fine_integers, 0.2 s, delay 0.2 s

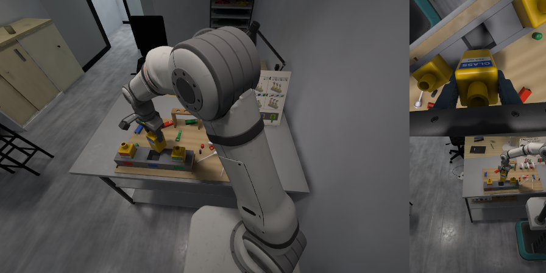R 400 414 958, 1 0 -100, 46 89 0, 50. Base. Camera -1 158 1489, 62 7 -78, 11 -99 0
40031,41397,95813,7351,30431,-36,5006,0,0,0

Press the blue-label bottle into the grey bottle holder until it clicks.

37059,43530,94803,-161,31347,-49,4049,-6,0,0
